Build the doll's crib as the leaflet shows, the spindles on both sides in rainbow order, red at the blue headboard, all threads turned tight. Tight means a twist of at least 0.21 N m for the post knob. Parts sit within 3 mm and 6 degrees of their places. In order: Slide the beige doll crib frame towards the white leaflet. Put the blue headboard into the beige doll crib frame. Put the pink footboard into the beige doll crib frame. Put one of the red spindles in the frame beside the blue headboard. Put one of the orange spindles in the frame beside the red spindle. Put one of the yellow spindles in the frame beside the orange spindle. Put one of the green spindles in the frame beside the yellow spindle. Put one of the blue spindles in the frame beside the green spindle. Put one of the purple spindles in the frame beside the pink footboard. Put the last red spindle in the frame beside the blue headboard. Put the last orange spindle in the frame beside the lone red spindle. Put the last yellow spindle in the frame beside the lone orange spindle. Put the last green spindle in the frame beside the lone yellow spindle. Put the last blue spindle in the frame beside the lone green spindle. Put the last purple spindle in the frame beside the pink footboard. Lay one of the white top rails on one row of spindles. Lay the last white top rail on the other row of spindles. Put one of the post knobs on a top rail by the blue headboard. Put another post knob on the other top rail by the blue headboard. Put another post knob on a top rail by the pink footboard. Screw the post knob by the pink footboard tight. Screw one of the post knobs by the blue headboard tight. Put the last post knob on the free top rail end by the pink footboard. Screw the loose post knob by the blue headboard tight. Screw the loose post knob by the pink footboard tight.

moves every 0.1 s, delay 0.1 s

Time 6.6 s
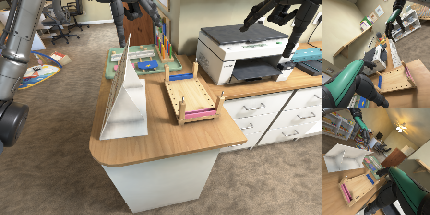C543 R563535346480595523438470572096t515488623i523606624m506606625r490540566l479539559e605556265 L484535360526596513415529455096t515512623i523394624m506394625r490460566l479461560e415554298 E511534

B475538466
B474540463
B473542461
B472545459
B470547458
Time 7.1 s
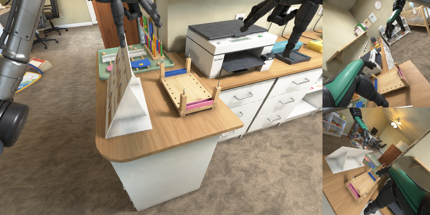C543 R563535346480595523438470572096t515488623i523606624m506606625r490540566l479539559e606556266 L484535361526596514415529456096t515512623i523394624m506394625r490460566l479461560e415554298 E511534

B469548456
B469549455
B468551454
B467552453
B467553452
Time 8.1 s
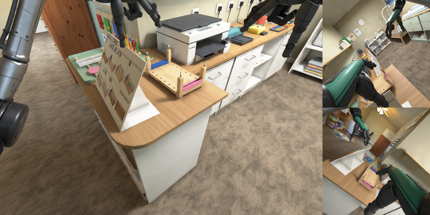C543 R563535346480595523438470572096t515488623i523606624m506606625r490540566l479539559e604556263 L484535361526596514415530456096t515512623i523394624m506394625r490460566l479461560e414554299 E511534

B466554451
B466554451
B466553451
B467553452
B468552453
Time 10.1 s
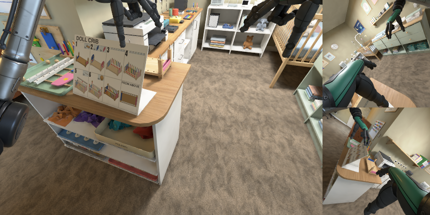C543 R563535346480595523438470572096t515488623i523606624m506606625r490540566l479539559e606556264 L484535361526595514416530455096t515512623i523394624m506394625r490460566l479461560e415554299 E511534

B490514486
B492511489
B494509493
B497506496
hold
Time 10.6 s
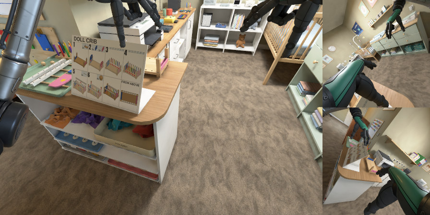C543 R563535346481595523438470572096t515488623i523606624m506606625r490540566l479539559e605556263 L484535361526595514416530456096t515512623i523394624m506394625r490460566l479461560e415555299 E511534

B501503499
B503508499
B506515498
B509522498
B512528497
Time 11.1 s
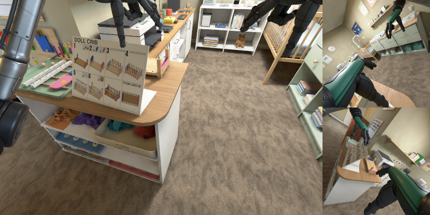C543 R563535346480595523438470572096t515488623i523606624m506606625r490540566l479539559e604556264 L484534361526596514415530456096t515512623i523394624m506394625r490460566l479461560e414555299 E511534

B514534496
B516539495
B518544495
B520549495
B522554494
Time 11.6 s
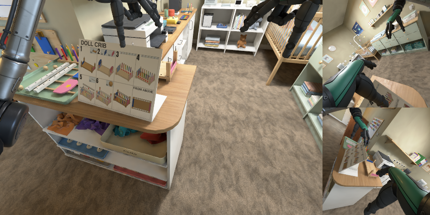C543 R563535346480595523438470572096t515488623i523606624m506606625r490540566l479539559e604556263 L484535361526596514415530456096t515512623i523394624m506394625r490460566l479461560e414555299 E511534

B524559493
B526562493
B527565493
B528568493
B528571492
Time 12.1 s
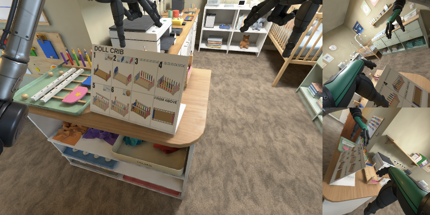C543 R563535346480595523438470572096t515488623i523606624m506606625r490540566l479539559e604556263 L484535361526596514415530456096t515512623i523394624m506394625r490460566l479461560e414554299 E511534

B529572492
B530573492
B530573492
B530573492
B530573492
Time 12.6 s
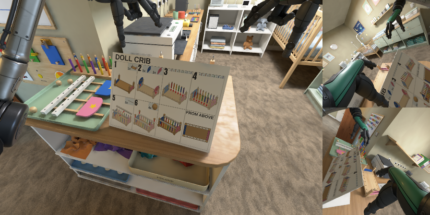C543 R563535346480595523438470572096t515488623i523606624m506606625r490540566l479539559e605556263 L484535360526596514416530455096t515512623i523394624m506394625r490460566l479461560e414554298 E511534

B530572492
B529570492
B528568493
B526566493
B525562493
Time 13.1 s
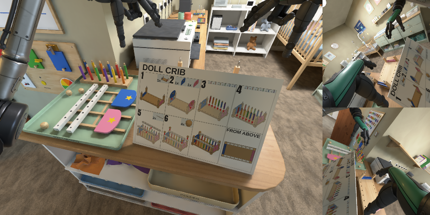C543 R563535346480595523438470572096t515488623i523606624m506606625r490540566l479539559e605556263 L484535360526595513416530455096t515512623i523394624m506394625r490460566l479461560e414554298 E511534

B524558493
B522554494
B520549495
B518544495
B516539495
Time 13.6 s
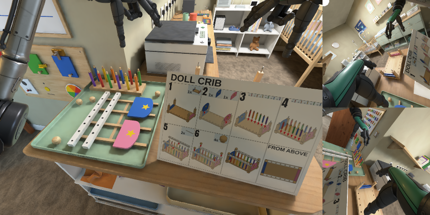C543 R563535346481595523437470572096t515488623i523606624m506606625r490540566l479539559e605556263 L484535360527595513416530455096t515512623i523394624m506394625r490460566l479461560e415554298 E511534

B513533496
B511527497
B509521498
B506515498
B503508499
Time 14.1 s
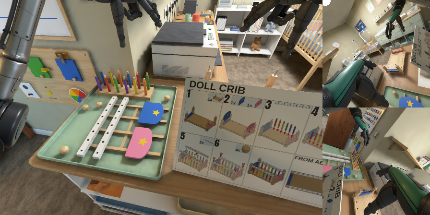C543 R563535346481595522437470572096t515488623i523606624m506606625r490540566l479539559e605556263 L484535360527595513416530455096t515512623i523394624m506394625r490460566l479461560e415554298 E511534

hold
hold
hold
hold
hold
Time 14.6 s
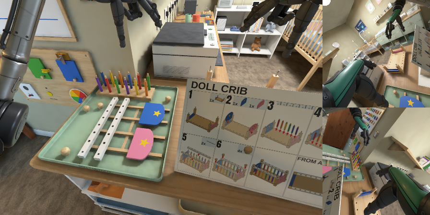C543 R563535346480595523438470572096t515488623i523606624m506606625r490540566l479539559e604556263 L484535360526596514415530456096t515512623i523394624m506394625r490460566l479461560e414554299 E511534

hold
hold
hold
R507502496496505499500t500505501i500492501m500495500 L511502496497495503500t500495501i500508501m500505500
R513505492492510498500t500510501i500486501m500489500 L522505492493491506500t500490501i500514501m500511500
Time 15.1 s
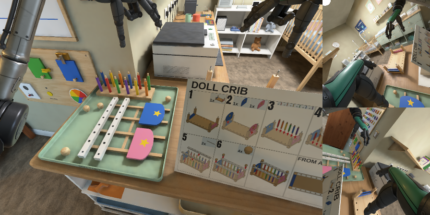C543 R564535345481596521439472574096t515489623i523603625m506605625r490540566l479539559e605556263 L485535360525596513416528453096t515511623i523397625m506395625r490460566l479461560e415554299 E511534

R519506489489513497500t500511501i500486500m500488500 L530507489490488508500t500489501i501514500m500512500
R521507488488514497500t500513500i501489500m500488500 L532508488490487508500t500487500i501511500m500512500
R521507489488514497500t500512500i501488500m500488500 L533508488490486508500t500488500i500512500m500512500
R520507489488514497500t500512500i500487500m500488500 L532508488489486508500t500488500i500513500m500512500
R520507489488515497500t500513500i500490500m500488500 L532508488489487509500t500487500i500510500m500512500
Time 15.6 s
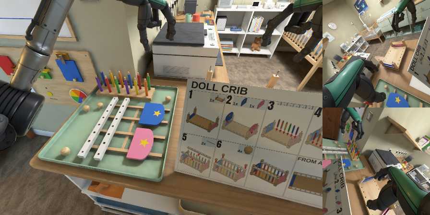C543 R574539339489599505458490590059t515509624i524580625m506585625r490540566l479539559e609553260 L500539354510600499427507432058t515491624i524420625m506416625r490460566l479461560e425549304 E511534

R520507489488515497500t500510500m500490500 L532509489490487509500t500490500m500507500
R520508489488514497500t500503500m500495500 L532509488490487509500t500497500m500505500
R521507489488514497500t500502500i500499500m500497500e508489493 L532509489490486508500t500498500i500501500m500504500
R521507488488514497500t500502500i500498500e510485490 L532509488489486508500t500498500i500503500m500502500e533483505
R521507488488514497500t500509499i499495499m500495499r500501498l500501498e511484490 L532509488490486509500t500490498i499506499m500505498r500499498l500499498e530477502
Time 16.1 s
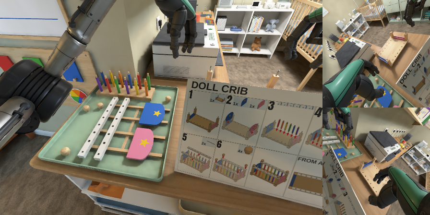C543 R585543333493599487482512598042t515518624i524574625m506575625r490540566l479539559e613548256 L515544348497598481446483418042t515482624i524426625m506425625r490460566l479461560e442542308 E511534

R520508489488514497500t500501500i500499500m500499500r500501500l500501500e509485491 L531508488490487509500t500498500i500501500m500501500r500499500l500499500e528472501
R521508489488515497500i500502500m500501500r500500501l500500501e508485492 L530508489490487508500t500501500i500497500r500500501e529471499
R521508489488515497500e507485492 L529509490490487507500l500501501e531474496
R521507489488514497500e506485493 L527508491491487507500i500498500e532478494
R520507489489513497500e505486494 L521506492493490506500e526484493
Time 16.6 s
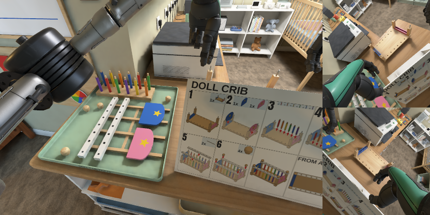C543 R596547326491594467510534593040t515519624i524574625m506574625r490540566l479539560e616541252 L531549342489592461472460413039t515480624i524426625m506426625r490460566l479461560e457529307 E511534

R519508489489513497500e504489495 L514504495496494504500e518489495
R514505492492510498500e502490496 L507501498498497501500e508492498
R509503495495506499500e502493497 Le502495499
R504500498498503499500e501494498
R501500499e501495499 L500500499500500500500
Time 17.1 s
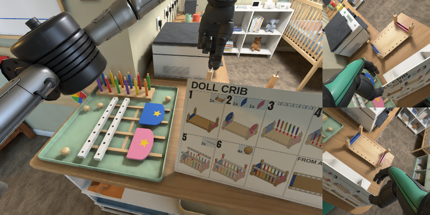C543 R602550323489590458523543587040t515519624i524574625m506574625r490540566l479539560e618537250 L534550341489590458477457413039t515480624i524426625m506426625r490460566l479461560e462525306 E511534

Re501497499 L500500499
hold
R500500500500500500500
hold
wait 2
R500506495e504499493 L499507496e493500501
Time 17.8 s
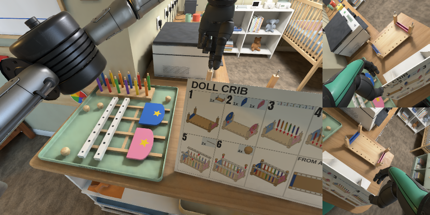C543 R602550323489590458523543587040t515519624i524574625m506574625r490540566l479539560e618536249 L534549341489590458477456413039t515480624i524426625m506426625r490460566l479461560e462525305 E511534

R499513491e507499486 L498514492e487500503
R498518488e508502483 L497518490e485500504
R497518489 L497517490e487500503
R498517490 L498516491e488502502
R498515491 L498515492
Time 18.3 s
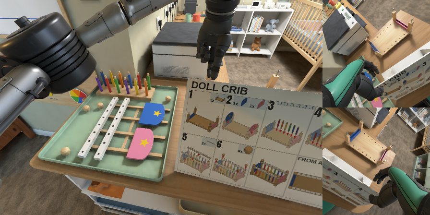C543 R601557319489590458523543587040t515519624i524574625m506574625r490540566l479539560e622537242 L533557337488590458477456413039t515480624i524426625m506426625r490460566l479461560e455525307 E511534

R498512493 L498512493
R498509495 L498508495
L499504497
R500501499
hold
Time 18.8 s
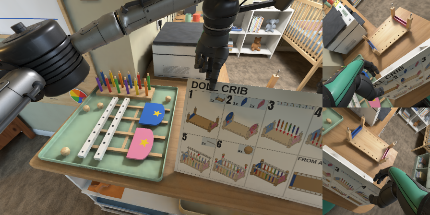C543 R600562316489590458523543587040t515519624i524574625m506574625r490540566l479539560e623538239 L532562334489590458477456413039t515480624i524426625m506426625r490460566l479461560e453528307 E511534

hold
Rt500505500i500496500m500495500 Lt500496500i500504500m500505500
hold
Rt500505500i500496500m500495500 Lt500496500i500504500m500505500
Rt500504500i500496500m500495500 Lt500496500i500504500m500505500
Rt500504500i500496500m500495500 Li500504500m500505500
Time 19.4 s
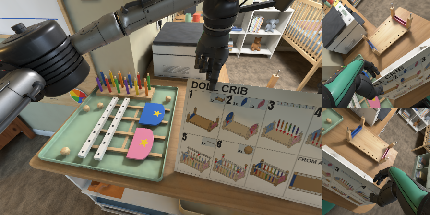C543 R600562316489590458523543587029t515525624i524569625m506568625r490540566l479539560e623538239 L532561334489590458477456413029t515475624i524431625m506433625r490460566l479461560e453528307 E511534

Rt500504500i500496500m500495500 Lt500497500i500504500m500505500
Rt500504500i500496500m500495500 Lt500497500i500504500m500505500
Rt500504500i500496500m500495500 Lt500497500i500504500m501505500
Rt500504500i500496500m500495500 Lt500496500i500504500m501505500
Rt500504500i500496500m500495500 Lt500496500i500505500m500505500
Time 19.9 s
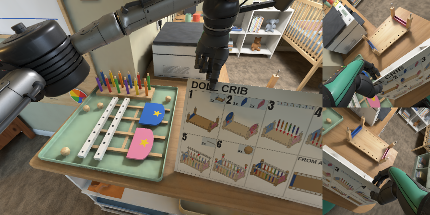C543 R600562316489590458523543587015t515531624i524563625m506560625r490540566l479539560e623538239 L532561334489590458477456413017t516471624i524437625m507441625r490460566l479461560e453528307 E511534

Rt500505500i500495500m500495500 Lt499496500i500505500m500506500
Rt499505500i500495500m500495500 Lt499496500i500505500m500506500
Rt499505500i500495500m500495500 Lt500496500i500505500m500505500
Rt499500500i500495500m500496500 Lt500501500i500505500
Rt500499500i500495500m500497500 Lt500501500i500505500
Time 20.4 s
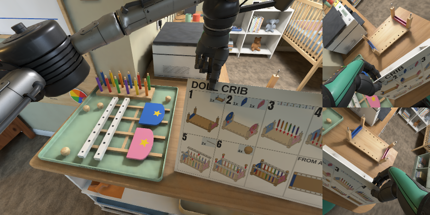C543 R600561316489590458523543587004t515536625i524556625m506553626r490540566l479539560e623538239 L532561334489590458477456413005t515466624i524444625m507449626r490460566l479461560e453528307 E511534

Rt500502499m500499499 Lt500498499i500501499m500501499
Rt501508498i499499499m500498498r500500499l500500499 Lt501492498i499501498m500503498r500500498l500499499
Rt501512497i499498499m500496498r500500497l500500497 Lt501488497i499503498m499505497r500500497l501500497
Rt501513496i499497498m500494497l501500497 Lt501488497m499506498r500500497l501500497
Rr500500497 Lt501490497m499506497r500500497l501500497
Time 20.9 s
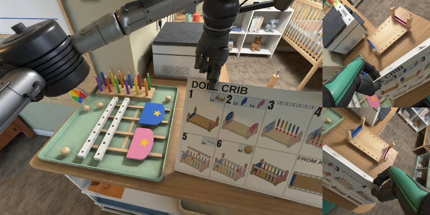C543 R600561316489590458523543587000t515538624i523552625m507552625r490540564l479539557e623538239 L532561334489590458477456413000t515464624i523449624m506450625r490460564l479461557e453528307 E511534

Ri499496498r500500497l501501498 Lr500500497l501500497
Rm499493497l500500498 Lr500500497
Rr500500497l500500498 Lr500500497l500500498
Rr500500497l500500498 Lr500500497l500500498
hold
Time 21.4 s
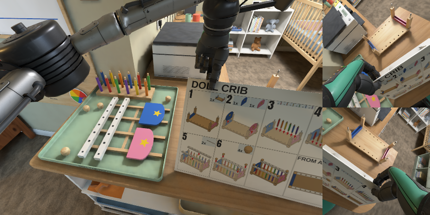C543 R600562316489590458523543587000t515538624i523552624m507551625r491540560l479540554e623538239 L532561334489590458477456413000t515464624i523449624m506450625r491460560l479461554e453528307 E511534

Rr499501498l500501498 Lr499499498l500499498
R499500499 L499500499
R499500497 L499500497
R498500493r500501498l500501499 L498500494m500507497r500499499l500499499
R497500490 L497500490
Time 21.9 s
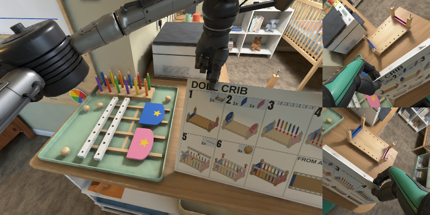C543 R600562315489590458523543587000t515538624i523552624m507551625r490541557l478541552e623538238 L532561333489590458477456413000t515463624i523449624m506450625r490459557l479460551e452528307 E511534

R496500487 L497500487
R496500486i500497499m499493496r500502499 L497500486t500491497i499502499r500498499l500499500
R497499486 L497500486
R497499488 L497500487
R497500490 L497500490
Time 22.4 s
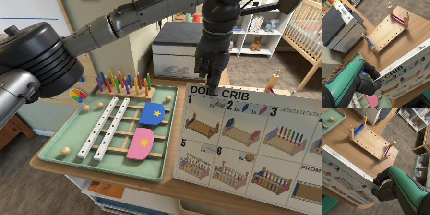C543 R598561309489590458523543587000t515538624i524552625m507552625r490543556l478542551e625538233 L530561327489590458477457413000t515463624i522449624m507450625r490457556l478458551e449529308 E511534

R497500492 L498500492
hold
hold
L500500499
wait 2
Rt500506498i499499499m499496498 Lt501496499i500501500m499504498
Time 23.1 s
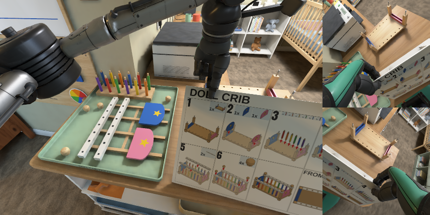C543 R598562307489590458523543587002t515536625i524553625m507553625r490543556l478542551e625538231 L530561325488590458477456413002t515465624i523449624m507449626r490457556l478458551e448529308 E511534

Rt500501500i500501500m500499500 Lt500501500i500501500m500501500
Rt500499500m500501500 Li500499500m500499500
Rt500499500i500502500m500502500 Lt500501500i500498500m500498500
Rt500498499i500502500m500502499 Lt500501500i500497500m500497500
Rt500497500i500503500m500503500 Lt500502500i500497500m500497500
Rt500492500i500509501m500511500r500498504l500499502 Lt500508500i500490501m500488500r500501504l500501503
Rt500487500i500514500m500516500l501497503 Lt500514500i501484501m500482499
R500499499t500484500i500517500m500518500r500498507l501498505 Lt500517500i501480501m500480499r500503504l501502506
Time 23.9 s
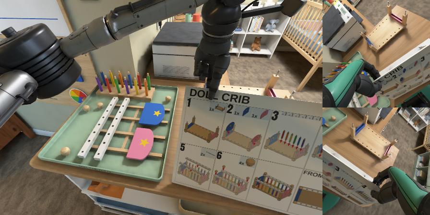C543 R598562307489590458523543587020t515528624i524563625m507564625r490541559l478540553e625538231 L530562325488590458477456413022t515473624i523437625m507437625r490458559l478459553e448529308 E511534

Rt500488500i500514500m499514500 Lm499486500r500501505l500501503
Rr500500504l500500502 Lt500505500r500501505l500500503
Rr500500502l500500502 Li500497500r500500504l500500502
Rr500500502
Rr500500502l500500502
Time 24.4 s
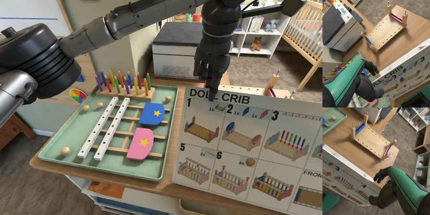C543 R598561307489590458523543587046t515516624i524577625m506578625r490540566l478539559e625538231 L530561325488590458477456413047t514484624i524423625m506423625r490460566l479460559e448529308 E511534

Lr500500501l501500501
L500499500
hold
Ll500501501
R500499500
hold
R500495503 L500495503
R502488507 L501487507
R502477509 L502477509e506482497
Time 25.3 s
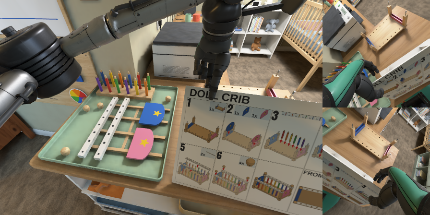C543 R598558308489590458523543587046t515516624i524577625m506578625r490540566l478539559e625538233 L530558327488590458477456413047t514484624i524423625m506423625r490460566l479461560e449528308 E511534

R502467508 L502467507e505468494
R501462505e495485516 L501462504e504464491
R500464502e495480512 L500463501e504470493
R500470500e497480506 L500470500e504478494
R500480499e498485503 L500479500e503485495
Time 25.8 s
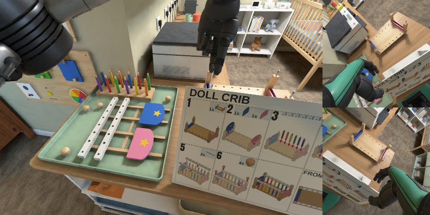C543 R599543310489590458523543587046t515516624i524577625m506578625r490540566l478539559e623531240 L531543328489590458477456413047t514484624i524423625m506423625r490460566l479461560e452514304 E511534

R500489500e499492502 L500489500e500489496
Le500492497
R500498500 L500498500
hold
hold
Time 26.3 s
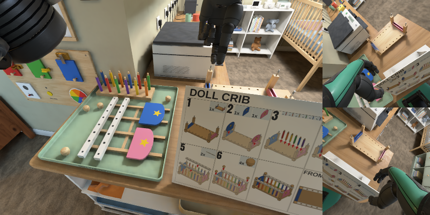C543 R599540310489590458523543587046t515516624i524577625m506578625r490540566l478539559e622528240 L531540328488590458477456413047t514484624i524423625m506423625r490460566l479461560e452510303 E511534

hold
R503506510502500499500 L502504505503506499500
R507514521505499499500 L504508511505512498500
R511522533509499498500 L505511516506517497500
R515526539511499498500 L506511517506518497500
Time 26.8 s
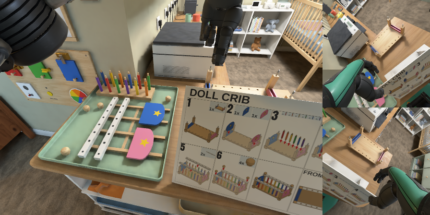C543 R602546320491593466523536591046t515516624i524577625m506578625r490540566l478539559e622530241 L532543333485593466461462416047t514484624i524423625m506423625r490460566l479461560e452512304 E511534

R516527542512498497500 L506511516507518497500
R516528542513498497500 L506511515507518497500
R515528542513499497500e498508505 L506511515507518497500e496507502
R515528542513499497500 L505512516507517497500
R515526541513498497500 L505511516507517497500
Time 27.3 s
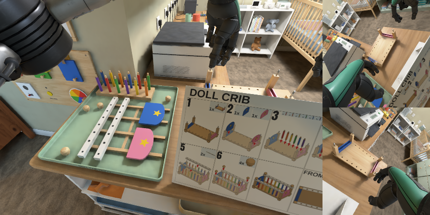C543 R610560342496599485521516597046t515516624i524577625m506578625r490540566l478539559e620534246 L535549342481596482435474429047t514484624i524423625m506423625r490460566l479461560e451516305 E511534

R514526538512499497500 L505512517507518497500
R512522532511499497500 L505512516506518497500
R509518526509499498500 L505512516506518497500
R507512518506499499500 L505511515507518497500
R504507511504500499500 L505511515507518497500
